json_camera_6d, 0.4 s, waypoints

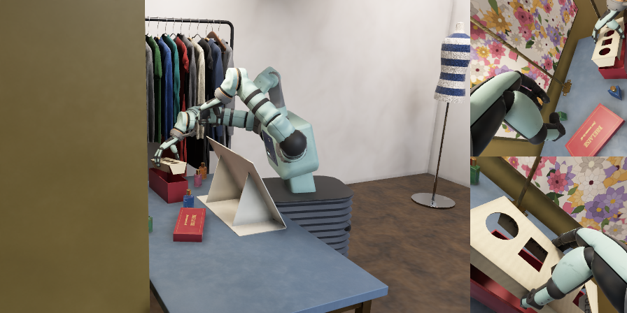R -286 30 1981, 4 99 10, -89 8 -46, 72, tips 12 -7 103, 18 78 105, 3 77 106. L -95 -103 1656, -4 96 27, 99 8 -15, 11, tips 15 -23 90, 14 -56 92, 5 -36 62. Base. Camera 707, 3 -96 -27
{"right": {"position": [-0.286, 0.030, 1.981], "rotation": [0.462, 0.074, -0.884, -0.886, 0.084, -0.456], "gripper": 0.072, "thumb": [0.012, -0.007, 0.103], "index": [0.018, 0.078, 0.105], "middle": [0.003, 0.077, 0.106]}, "left": {"position": [-0.095, -0.103, 1.656], "rotation": [0.165, -0.262, 0.951, 0.986, 0.079, -0.150], "gripper": 0.011, "thumb": [0.015, -0.023, 0.090], "index": [0.014, -0.056, 0.092], "middle": [0.005, -0.036, 0.062]}, "base": [0.000, 0.000, 0.000]}

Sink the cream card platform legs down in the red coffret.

{"right": {"position": [-0.286, 0.050, 1.986], "rotation": [0.460, 0.070, -0.885, -0.886, 0.089, -0.454], "gripper": 0.057, "thumb": [0.013, 0.015, 0.105], "index": [0.017, 0.058, 0.106], "middle": [0.004, 0.072, 0.106]}, "left": {"position": [-0.095, -0.103, 1.655], "rotation": [0.165, -0.262, 0.951, 0.986, 0.079, -0.150], "gripper": 0.011, "thumb": [0.014, -0.023, 0.091], "index": [0.014, -0.056, 0.092], "middle": [0.005, -0.036, 0.061]}, "base": [0.000, -0.001, 0.000]}
